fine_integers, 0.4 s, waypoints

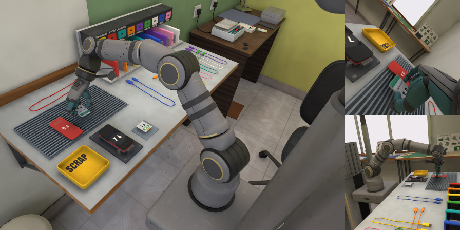R 545 78 40, -4 0 -100, 2 100 0, 17, tips 16 18 91, 14 59 92, 5 37 52. Base. Camera 10 416 586, 35 -65 -67, -82 -56 11
54519,7765,4021,-316,-31040,-37,1742,1601,1834,9071,1390,5934,9165,546,3739,5247,0,0,0

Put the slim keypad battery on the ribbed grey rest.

57415,7667,1295,-488,-31228,16,254,1529,2478,8832,1493,5110,8912,544,3741,5238,-7,4,-1
